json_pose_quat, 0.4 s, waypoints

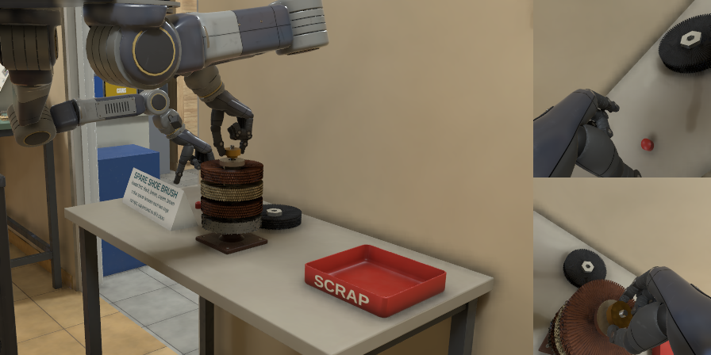R 466 78 218, 0 0 -100, 100 -9 0, 18, tips 15 26 124, 15 75 125, 7 43 74, -10 41 66, -21 39 60. L 562 352 84, 0 0 -100, -97 23 0, 71, tips 15 12 123, 15 -104 124, 6 -44 74, -10 -40 66, -21 -39 60. Base. Camera -326 -976 473, 63 74 -23, 76 -64 2
{"right": {"position": [0.466, 0.078, 0.218], "rotation": [0.001, 0.739, 0.674, -0.001], "gripper": 0.018, "thumb": [0.015, 0.026, 0.124], "index": [0.015, 0.075, 0.125], "middle": [0.007, 0.043, 0.074], "ring": [-0.010, 0.041, 0.066], "little": [-0.021, 0.039, 0.060]}, "left": {"position": [0.562, 0.352, 0.084], "rotation": [0.000, 0.619, -0.785, 0.001], "gripper": 0.071, "thumb": [0.015, 0.012, 0.123], "index": [0.015, -0.104, 0.124], "middle": [0.006, -0.044, 0.074], "ring": [-0.010, -0.040, 0.066], "little": [-0.021, -0.039, 0.060]}, "base": [0.000, 0.000, 0.000]}

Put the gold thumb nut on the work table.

{"right": {"position": [0.467, 0.078, 0.220], "rotation": [0.002, 0.539, 0.842, -0.002], "gripper": 0.001, "thumb": [0.017, 0.039, 0.120], "index": [0.017, 0.059, 0.122], "middle": [0.007, 0.043, 0.070], "ring": [-0.010, 0.041, 0.062], "little": [-0.020, 0.039, 0.057]}, "left": {"position": [0.562, 0.352, 0.085], "index": [0.016, -0.105, 0.124], "middle": [0.006, -0.044, 0.075], "ring": [-0.010, -0.040, 0.065]}}
